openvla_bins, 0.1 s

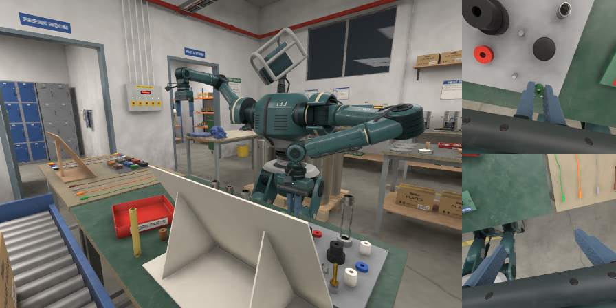R -250 -214 1199, 2 98 20, -72 -13 68, 110. L 217 196 769, 1 98 21, -72 -13 68, 15. Base. Camera 395, -2 -98 -20

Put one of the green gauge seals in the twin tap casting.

128 128 128 128 128 128 255 121 114 129 128 129 128 27 128 128 128
